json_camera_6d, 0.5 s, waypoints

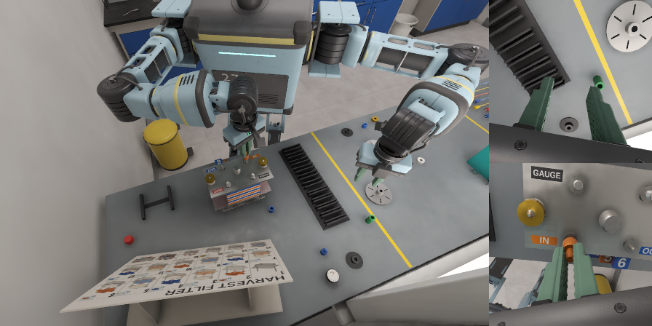R 3 -35 682, 3 56 83, -77 54 -34, 9. L 352 48 641, 4 58 82, 93 27 -23, 37. Base. Camera 726, -4 -57 -82
{"right": {"position": [0.003, -0.035, 0.682], "rotation": [0.635, 0.628, -0.449, -0.772, 0.538, -0.339], "gripper": 0.009}, "left": {"position": [0.352, 0.048, 0.641], "rotation": [0.355, -0.771, 0.528, 0.934, 0.271, -0.232], "gripper": 0.037}, "base": [0.000, 0.000, 0.000]}

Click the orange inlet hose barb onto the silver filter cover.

{"right": {"position": [0.003, -0.025, 0.698], "rotation": [0.636, 0.629, -0.448, -0.771, 0.540, -0.336], "gripper": 0.000}, "left": {"position": [0.352, 0.048, 0.641], "rotation": [0.356, -0.771, 0.528, 0.934, 0.272, -0.232], "gripper": 0.037}, "base": [0.000, 0.000, 0.000]}
